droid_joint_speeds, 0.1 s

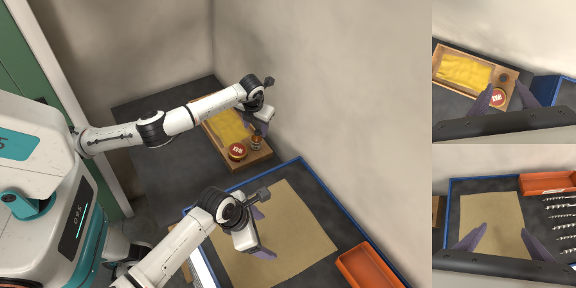R joints 125 10 -113 67 -71 67 43, 634 -25 230, 48 11 -87, 21 -98 -1, 98. L joints 113 -10 113 44 54 80 26, 642 402 167, 15 23 -96, 83 -55 0, 63. Torso joints 287. Camera 523 -339 1014, -2 62 -79, 100 2 -1

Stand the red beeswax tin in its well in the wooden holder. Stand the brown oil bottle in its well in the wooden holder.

[0.00, 0.01, 0.00, 0.00, 0.00, 0.00, 0.00, 0.23, 0.20, 0.12, -0.11, -0.38, -0.05, 0.42, 0.12, 0.51, 0.000]
